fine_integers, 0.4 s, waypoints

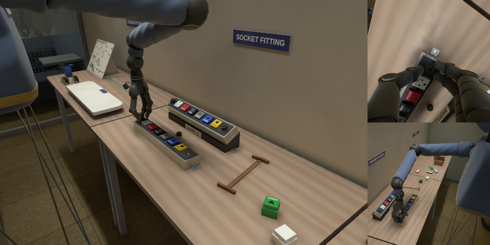R 612 143 859, 1 0 -100, 91 41 1, 24, tips 0 -24 177, 15 23 178, -15 23 178. Base. Camera 92 -992 1396, 51 75 -43, 82 -58 -4
61224,14339,85895,17007,26345,52,2420,0,-2378,17663,1517,2287,17836,-1517,2296,17803,0,0,0

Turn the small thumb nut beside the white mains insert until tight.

61390,14271,86175,5406,30882,40,2532,0,-2479,17663,1517,2387,17836,-1517,2279,17796,-6,2,1
